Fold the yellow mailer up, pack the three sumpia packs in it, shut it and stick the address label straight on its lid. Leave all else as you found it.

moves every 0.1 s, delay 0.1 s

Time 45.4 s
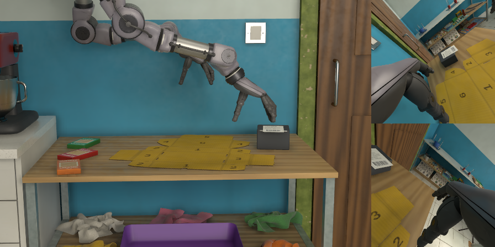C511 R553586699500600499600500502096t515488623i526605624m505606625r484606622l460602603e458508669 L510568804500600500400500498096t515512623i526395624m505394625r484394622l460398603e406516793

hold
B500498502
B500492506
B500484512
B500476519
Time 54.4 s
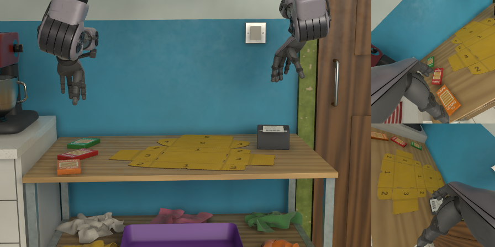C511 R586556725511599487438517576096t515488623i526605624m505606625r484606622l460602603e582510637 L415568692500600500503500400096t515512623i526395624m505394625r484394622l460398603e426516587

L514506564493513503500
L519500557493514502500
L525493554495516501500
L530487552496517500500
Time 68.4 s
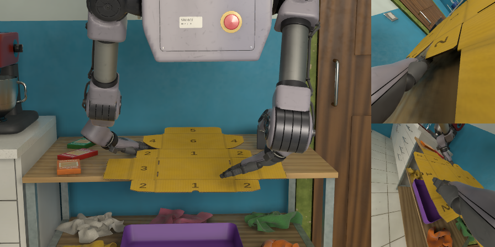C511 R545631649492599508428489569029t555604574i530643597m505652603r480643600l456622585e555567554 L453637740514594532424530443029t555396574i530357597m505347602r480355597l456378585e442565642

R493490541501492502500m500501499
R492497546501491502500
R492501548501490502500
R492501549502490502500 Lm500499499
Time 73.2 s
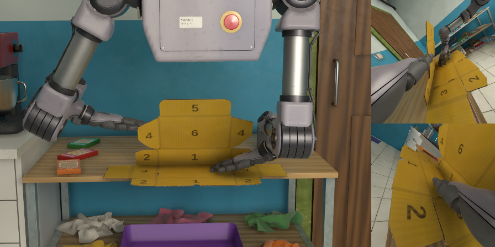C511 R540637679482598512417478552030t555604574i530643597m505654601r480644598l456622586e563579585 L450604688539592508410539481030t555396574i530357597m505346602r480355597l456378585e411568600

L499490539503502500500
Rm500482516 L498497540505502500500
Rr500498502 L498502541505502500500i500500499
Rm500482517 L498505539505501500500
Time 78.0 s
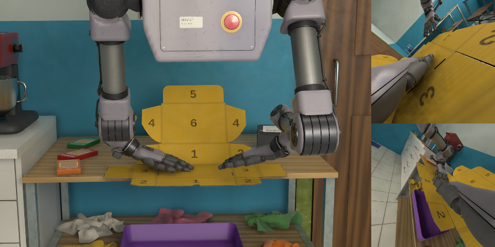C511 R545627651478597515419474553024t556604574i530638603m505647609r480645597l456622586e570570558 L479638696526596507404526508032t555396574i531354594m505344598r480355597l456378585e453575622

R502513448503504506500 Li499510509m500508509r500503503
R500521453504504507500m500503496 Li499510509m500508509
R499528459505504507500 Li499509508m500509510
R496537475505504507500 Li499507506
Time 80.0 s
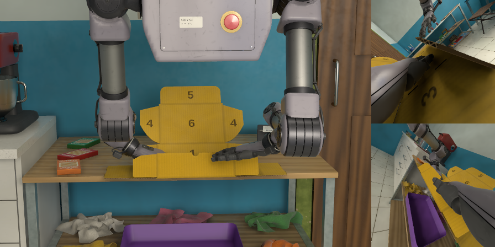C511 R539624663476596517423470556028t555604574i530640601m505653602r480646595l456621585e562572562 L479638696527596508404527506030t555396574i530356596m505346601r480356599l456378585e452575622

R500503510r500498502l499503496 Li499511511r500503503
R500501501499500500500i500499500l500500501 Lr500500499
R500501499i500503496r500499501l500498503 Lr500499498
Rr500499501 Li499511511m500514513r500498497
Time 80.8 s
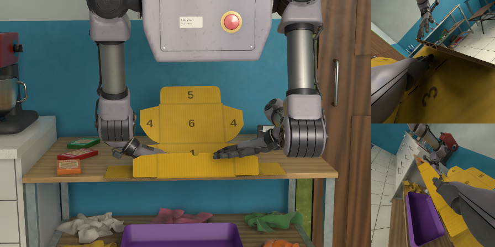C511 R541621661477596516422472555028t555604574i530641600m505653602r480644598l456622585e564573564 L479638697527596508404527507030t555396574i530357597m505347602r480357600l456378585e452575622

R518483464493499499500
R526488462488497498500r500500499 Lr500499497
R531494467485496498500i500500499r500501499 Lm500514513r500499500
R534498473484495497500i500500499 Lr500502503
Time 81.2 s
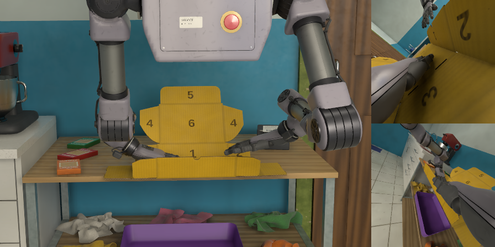C511 R551615645479598504419480556029t555604574i530642598m505653602r480644598l456622585e580566552 L479638696527596507404527506030t555396574i530357597m505346602r480355596l456378585e452575622

R535503484484494496500i500500499 Li498511512r500501502
R536508495484494495500i500503496
R533515507486494494500
R528522515489495495500 Li499511511
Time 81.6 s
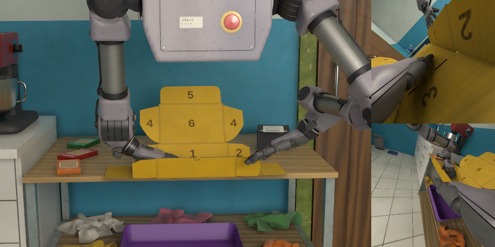C511 R567617640486597479414499551028t555604574i530640601m505653602r480644598l456622585e610557559 L479638697527596507404527507030t555396574i530356597m505347602r480356598l456378585e452575622

R517519513494497497500
R506508504498499499500 L497510495
hold
hold
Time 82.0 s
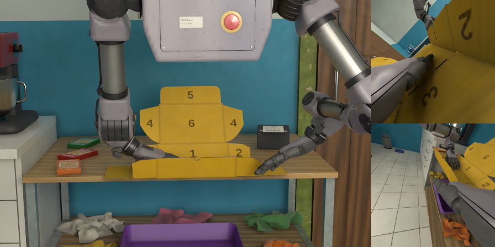C511 R573623644490595471412506548028t555604574i530640601m505653602r480644598l456622585e611561569 L479638697527596507404527507030t555396574i530356597m505347602r480356598l456378585e452575622

Li499511510
hold
Li499510509
R499500497 Li498512511
hold
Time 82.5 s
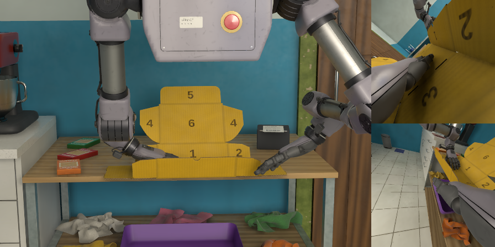C511 R573623644490595471412506548028t555604574i530640601m505653602r480644598l456622585e611561569 L479638697528596507404527507030t555396574i530357597m505347602r480356598l456378585e452575622

hold
hold
R497501514500499500500
R495502531500498500500i500499500
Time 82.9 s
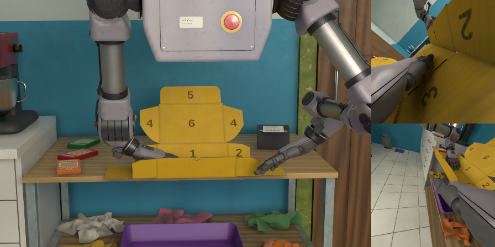C511 R573623643490595471412506548028t555604574i530640601m505653602r480644598l456622585e611561569 L479638697527596507404527507029t555396574i530357597m505347602r480356598l456378585e452575622

R493502539500498500500i500503496
R494502537
R489501534500499500500 Li498512512
R483500532500499500500r500501499
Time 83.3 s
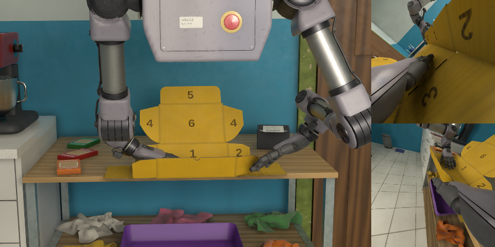C511 R571623657491595471411506546027t555604574i530639602m505653602r480644598l456622585e601571583 L479638697527596507404527507029t555396574i530357597m505347602r480356598l456378585e452575622

R476500529
R472500525i500499500m500501499
R468496513i500503496
R466492501
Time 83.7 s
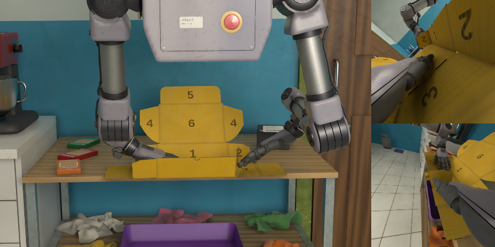C511 R562623672491595471411506545027t555604574i530640601m505652604r480645597l456622585e585578597 L479638697528596507404527507029t555396574i530357597m505347602r480356598l456378585e452575622

R467490488i501506492m500501499
R473491477i501505493
R482498467i501504493
R492504469i501504494
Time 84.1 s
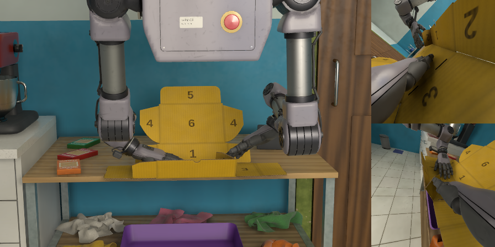C511 R549619669491595471411506545028t555604574i530641600m505653602r480645597l456622585e568580595 L479638697528596507404527507029t555396574i530357597m505347602r480356598l456378585e452575622

R506501497i500503494
R520494529
R533489539i500500498 Lm500513513
R539489532502500501500i500500501
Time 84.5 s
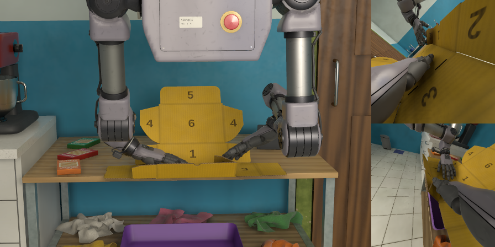C511 R550619668491595471411506545030t555604574i530644595m505653602r480645597l456622585e571580594 L479638696527596507404527506030t555396574i530357597m505347602r480356598l456378585e452575622

R541498527508499502500i500498504
R540507527514498503500i500499502
R537513526517498504500i500499501 Lm500513512
R533516525518497504500
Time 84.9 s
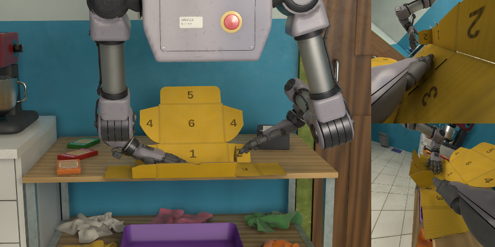C511 R568618682489598482410499544029t555604574i530643597m505653602r480645597l456622585e593575603 L479638697528596507404527507030t555396574i530357597m505346602r480356598l456378585e452575622

R529517527519497504500
R524517530519498503500
R515517535519500501500
R506517540519500499500
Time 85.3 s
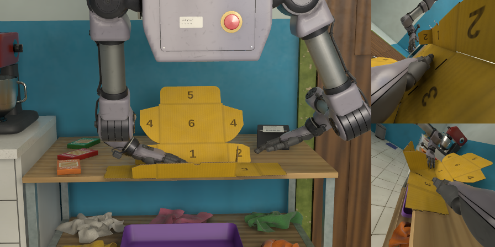C511 R580623694484599505409484538029t555604574i530643597m505653602r480645597l456622585e604570606 L479638696528596507404527507030t555396574i530357597m505347602r480356598l456378585e452575622

R500517542519500499500
R496515542518500499500
R480513536513500499500
R466510529508500499500
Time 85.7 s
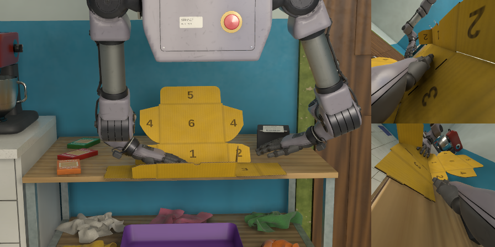C511 R583631716485593535409473531029t555604574i530643597m505653602r480645597l456622585e599571618 L479638696528596507404527507030t555396574i530357597m505347602r480356598l456378585e452575622

R474505515
R491501503
hold
hold
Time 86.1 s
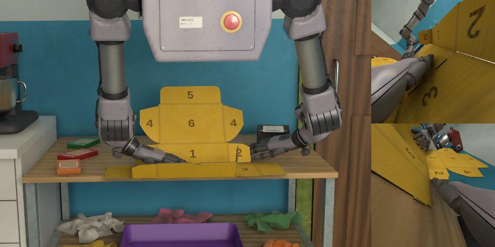C511 R573633725486590541409472529029t555604574i530643597m505653602r480645597l456622585e590572624 L479638697527596507404527507030t555396574i530357597m505347602r480356598l456378585e452575622

R497501482
R495502466
R491501460 Li498513511
R487496464
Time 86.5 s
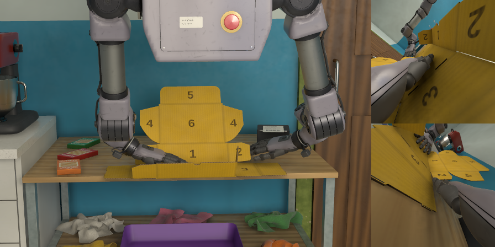C511 R572633718486590541409472530029t555604574i530643597m505653602r480645597l456622585e590574616 L479638697528596507404527507030t555396574i530357597m505347602r480356598l456378585e452575622

R482490467
R479487471 Li498514512
R474488479
R468492486
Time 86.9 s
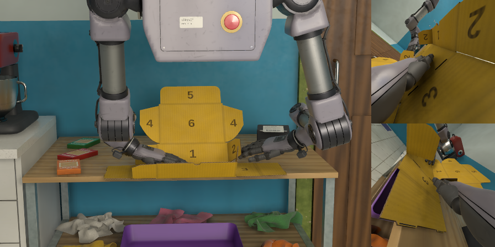C511 R565630704486590541409472530029t555604574i530642598m505653602r480645597l456622585e589577601 L479638696528596507404527507029t555396574i530357597m505347602r480356598l456378585e452575622

R464499495i500502499
R464506503 Li498513512
R467513510
R475518511
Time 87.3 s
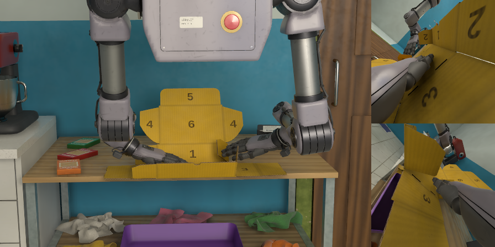C511 R551629702486590541409472530030t555604574i530644596m505653602r480645597l456622585e575579598 L479638696528596507404527507029t555396574i530358597m505347602r480356598l456378585e452575622

R496512497 Li498513513
R518504482500500500500i500500499
R533502481
R538502490499500500500i500499500 Li498513513
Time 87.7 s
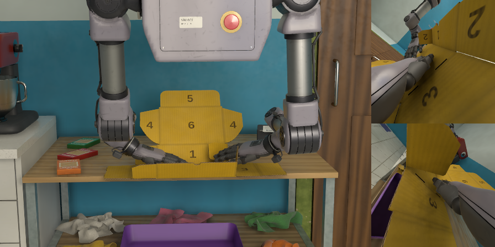C511 R549633701486590541409472529030t555604574i530644597m505654601r480645597l456622585e573579598 L479638697527596507404527507029t555396574i530357597m505347602r480356598l456378585e452575622

R533502496495496501500
R525503496491493503500i500500501
R518502495488491504500 Li498512512
R513501494487490504500
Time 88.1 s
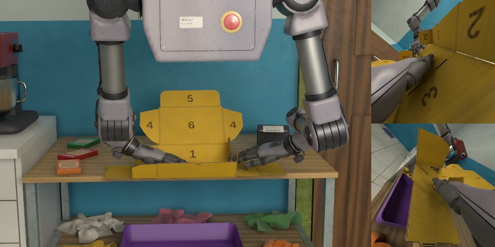C511 R562634698482592535408472526030t555604574i530643597m505654601r480645597l456622585e588577600 L479638697528596507404527507030t555396574i530357597m505347602r480356598l456378585e452575622

R510501494487490503500
R509502494487490503500
R505508496492494502500i500500499
R502513498
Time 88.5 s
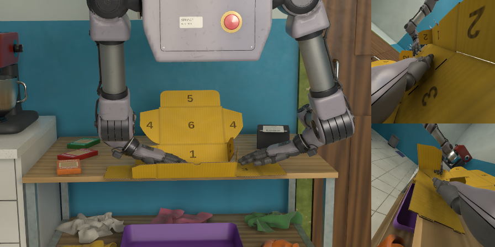C511 R567635695473595513406471518030t555604574i530643597m505654601r480645597l456622585e593574611 L479638696528596507404527507030t555396574i530357597m505347602r480356598l456378585e452575622

R500515497i500500499
R501512498 L497508495m500512513
R502512498i500499501 L499501495i498513511
R502513497i500499502 L500493495m500512512
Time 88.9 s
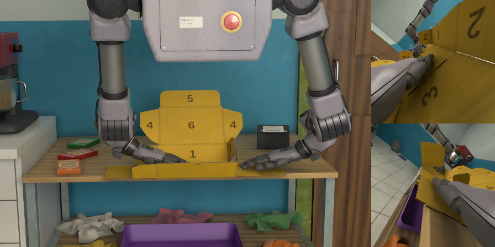C511 R568639695471595511406470517032t555604574i531645594m505656599r480646597l456622585e592574614 L479638696527596507404527507029t555396574i530357597m505347602r480356598l456378585e452575622

R502511497t499500500i500498503 L500485496i498511509m500514513
Rt499500500r500497504 L496479495499500505500i499506505m500509508
Rt499500501i499496506m500495506r500496504 L482476489497496504500i500497498m500506504
Ri499495507m500495507 L466476480494491504500i501490492m500495495
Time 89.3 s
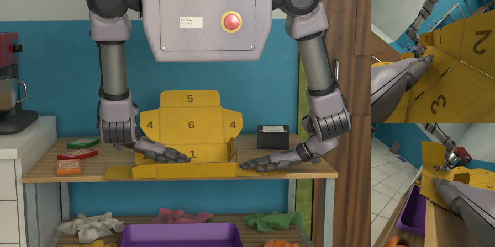C511 R568641695468594511407467517033t555604574i531647592m505658596r480647594l456622585e593573616 L478631695523597507403522506017t555396574i529369608m505360616r480356598l456378585e454576619

Ri499493508m500494507r501496505 L458477475492488503500i501490491m500491491
Ri499492509m500493508 L457477474491488503500i501493493m500491492
Rt501500501i499492509m500491510r501496505 L459479474491488503500m500491491
Rm500492509r501495506 L459481472491487503500m500494493
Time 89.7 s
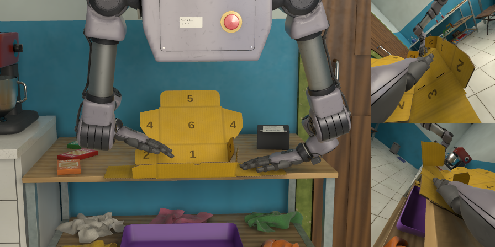C511 R568641695468594511407466516033t555604574i531646593m505657597r480647595l456622585e593573616 L462621686517598500402517489026t556396574i530358599m505353609r480356598l456378585e439578607

Ri499492509r501495506 L462487469489487503500
Rt498501500i499492510m500492509r501494506 L466492467488487503500m500498498
Rt499501500i499491510m500492510 L468494466488487504500
Rt501500500i499490511m500491510r501494506 L469496465488487504500
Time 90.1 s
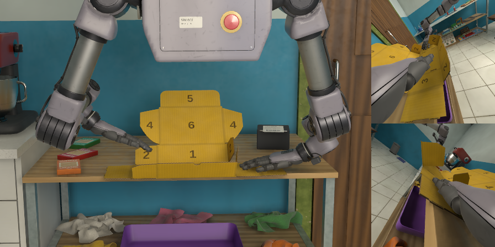C511 R568641695467594511407466516032t555604575i531646593m505656598r480646596l456622585e593573616 L445614673513598488406509468029t555396574i530357597m505347602r480356598l456378585e417571593

Ri499491510m500490511r501494507 L472500462489487504500
Rt503499500i499490511 L478504458490489503500
Ri499490511m500489512r501494507 L490512453493493502500
Ri499489511 L503519454
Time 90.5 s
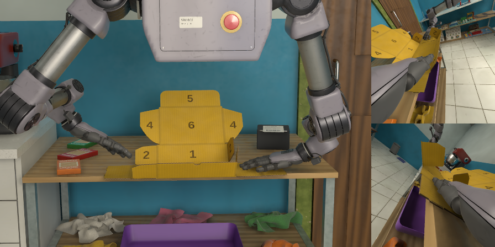C511 R568640695467594512407466516032t555604575i531646594m505656599r480645597l456622585e593573616 L434614659511596476413498452029t555396574i530357597m505346602r480356598l456378585e397556579

Rt502499500i499489511m500488512 L522521467
Ri498488512m500488512 L533519481
Rt499500500m500488512 L525511493
Rt498501500m500488512 L508503498
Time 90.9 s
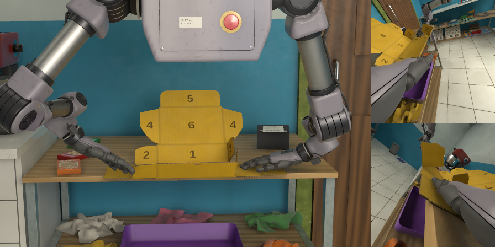C511 R568640695467593512408465516032t558603574i530645595m505655600r480645598l456622585e593573616 L440622642511595472415495448029t555396574i530357597m505346602r480356598l456378585e404558566

Ri498488512m500487513
Ri498487513
hold
Rt501500500m500487513
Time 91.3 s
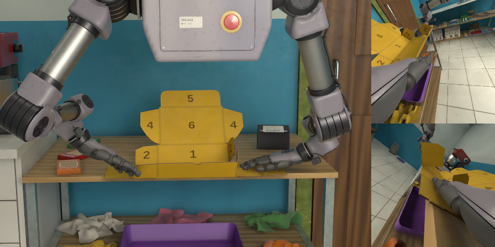C511 R568640695466593512408465516031t557604574i530644596m505654601r480644598l456622585e593573616 L442623642511595472415494448029t555396574i530357597m505346602r480356598l456378585e407560566

Rm500487513r501495505
Ri498487513 L500501498
Rm500487513r501496504
Rt499500500
Ri498486513m500486513 L500500499
hold
L502500507
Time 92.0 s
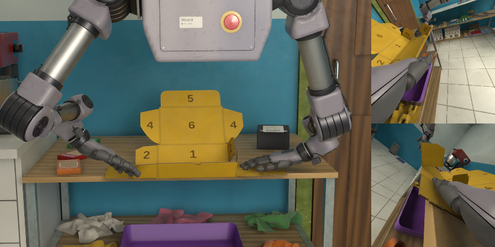C511 R568640695466593512408465516030t556604574i530644596m505654601r480644598l456622585e593573616 L442623641511595472415494448029t555396574i530357597m505346602r480356598l456378585e407560566

Ri498486513r500497503 L505501523
Rm500487513 L508502534
L509502538
L511501536500499500500r500499499
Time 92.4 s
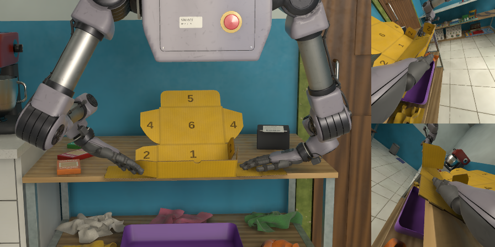C511 R567640695466593512408464516030t556604574i530643597m505654602r480644599l456622585e593573616 L444624652511595472415495448029t555396574i530357597m505346602r480356599l456378585e414567573

Rr500498503 L516500534
L521499530500500500500
Rr500498502 L526499527
Rr500498502 L529496518m500498497
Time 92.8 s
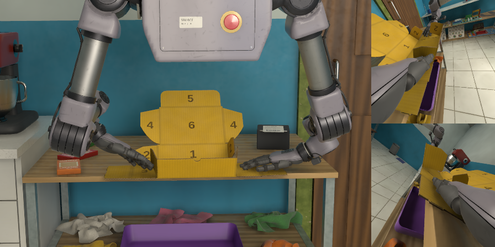C511 R568640695466593512408464516030t556604574i530643597m505654602r480644599l456622585e593573616 L452623667511595472415495448029t555396574i530358598m505347603r480355597l456378585e429576588

Ri498486514 L533491505m500500499
Rm500486513r500499501 L532489489i500498498
L527493477i500498498
Ri498487513 L520500470
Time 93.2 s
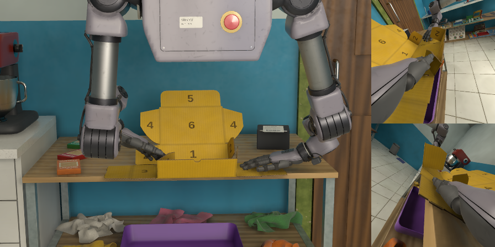C511 R568640695466593512408465516030t556604574i530644596m505654602r480644598l456622585e593573616 L464620668511595472415495448029t555396574i530357598m505347602r480355597l456378585e446579592

L514506465i500500499
Ri498487512 L503505481
Ri498487512 L489498512
L476491534
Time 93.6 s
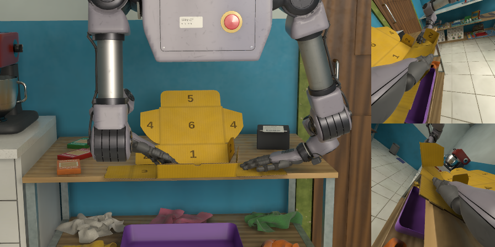C511 R568640695466593512408465516030t556604574i530644596m505654601r480644598l456622585e593573616 L469621658511595472415495448030t555396574i530356595m505347601r480355597l456378585e454579581

Ri498485514m500485514r500499501 L468487535
L463490528502500500500i500501501
L459495523506501499500
Ri498485514 L459502521511502498500
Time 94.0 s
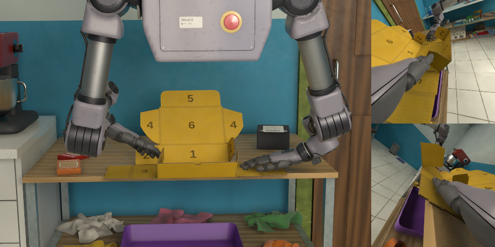C511 R568640695466593512408465516030t556604574i530644596m505654601r480644598l456622585e593573616 L455616673511596474415496448029t555396574i530357596m505347601r480355597l456378585e437578594

Rm500485514 L462509520515502498500
L467514519517502498500
L468516519517502498500
Ri498484514 L472516522517502499500
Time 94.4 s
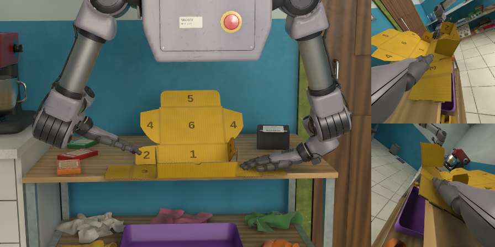C511 R568640695466593512408464516030t556604574i530644596m505654602r480644598l456622585e593573616 L438621683514599495413510452029t555396574i530357596m505347601r480355597l456378585e418572596

L478515527517501500500
Rm500485514 L485515531517500501500
L490515536517500502500
L495515539518500503500
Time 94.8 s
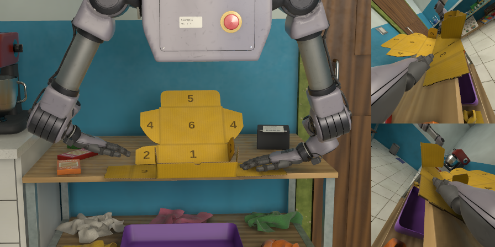C511 R567640695466593512408464516030t556604574i530643597m505653602r480644598l456622585e593573616 L430627697515597520412522457029t555396574i530357596m505347601r480355597l456378585e413569601

Rr501500500 L498514540518500503500
Ri498484514 L509512536513500502500
L525510533508500502500
Ri498484515 L528506522
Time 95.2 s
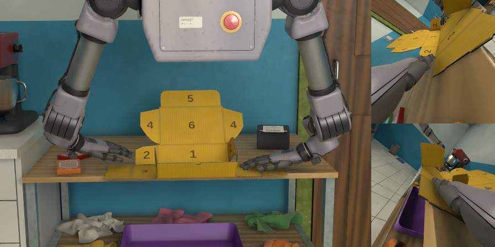C511 R567640695466593512408464516030t556604574i530643597m505653602r480644598l456622585e593573616 L431632715512590541412528463029t555396574i530357596m505347601r480355597l456378585e420571613

L515502509
Ri498484515 L503501500i500499500
Rm500484514
hold
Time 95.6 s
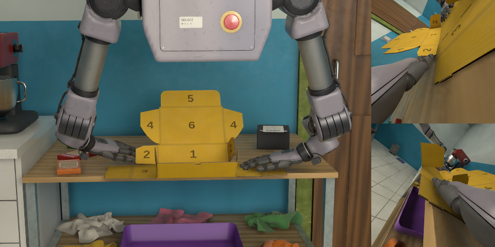C511 R568640695466593512408464516030t556604574i530643597m505653602r480644598l456622585e593573616 L437633719511590542411528463030t555396574i530356596m505347601r480355597l456378585e427572618

hold
hold
L504501483
L508501468
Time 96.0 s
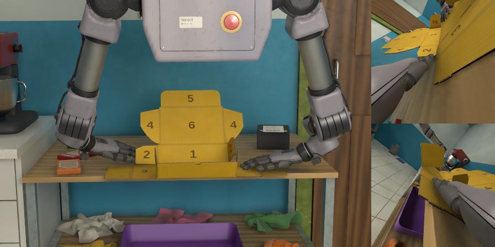C511 R567640696466593512408464516030t556604574i530643597m505653602r480644598l456622585e593573616 L437633719511590542411528463029t555396574i530357597m505347601r480355597l456378585e427572618

Rm500484514 L513501462
L517496467
L521490470
Rm500484515 L524486475
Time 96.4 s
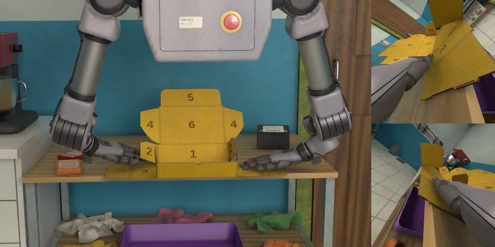C511 R567640695466593512408464516029t556604574i530643597m505653602r480644598l456622585e593573616 L442633706511590542411528463029t555396574i530357597m505347601r480355597l456378585e427575602

L529486483i500500499
L533491492i500500499m500499500
Ri498484514m500485514 L536499500
Rm500485514 L539507505
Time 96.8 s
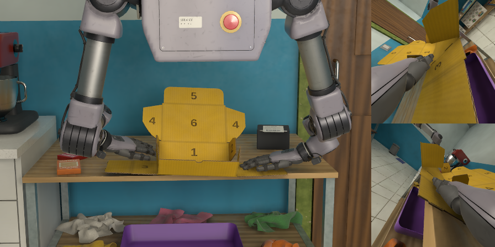C511 R567640696466593512408464516029t556604574i530643597m505653603r480644598l456622585e594573616 L453627699510590543412528462025t555396574i530357597m505355610r480355597l456378585e435577592

L537516510i500499500m500489491
Ri498487512m500487512 L527521511i500499499m500490490
Rm500487512 L502511497m500494493
Ri498487512 L483503478m500494493
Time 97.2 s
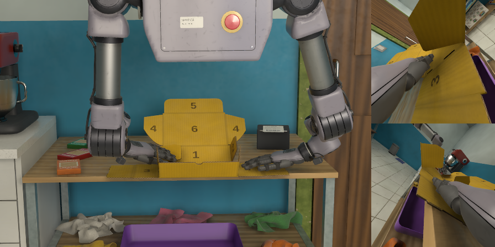C511 R569640696465593512408464516029t556604574i530642598m505652603r480644598l456622585e594573616 L468633703511590543412529463028t555396574i530357597m505348604r480355597l456378585e449580597

Rm500487512 L468502476m500494492
L462503486500501500500
L465503493496504498500m500501501
Ri498487512m500488511 L471502493491507496500m500502503
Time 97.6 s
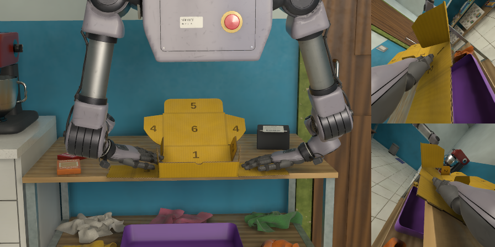C511 R569640695465593512408464516029t556604574i530642598m505652603r480644598l456622585e594573616 L455634695512590542411529464032t555396574i530357597m505342597r480355597l456378585e437578591

L480501494489509496500
Ri498487511 L486501494488510496500
L489501493487510495500
Ri498488511 L490502494487510495500
